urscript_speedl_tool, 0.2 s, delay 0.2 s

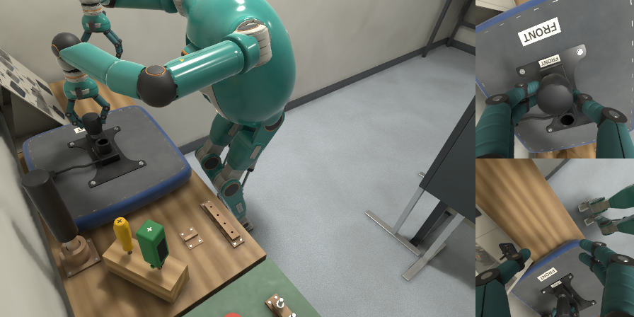R -455 534 1092, 0 100 0, 100 0 3, 75, tips 0 -47 145, 12 46 147, -12 46 146. L -428 610 808, -1 100 -1, 97 1 25, 44, tips 0 32 145, 12 -30 147, -12 -29 147. Base. Camera 1523, 3 68 73, 100 -4 0

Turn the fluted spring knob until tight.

speedl(in_tool([0.000, 0.000, 0.000, 0.00, 0.00, 0.00]), a=5) # right
rq_move(103) # right
set_thumb([0.000, 0.000, 0.000]) # right
set_index([0.000, 0.000, 0.000]) # right
set_middle([0.000, 0.000, 0.000]) # right
speedl(in_tool([0.001, -0.001, -0.001, 0.00, 0.03, 0.00]), a=5) # left
rq_move(144) # left
set_thumb([0.000, 0.021, 0.001]) # left
set_index([0.000, -0.029, 0.001]) # left
set_middle([0.000, -0.030, 0.001]) # left
set_base([0.000, 0.000, 0.00])
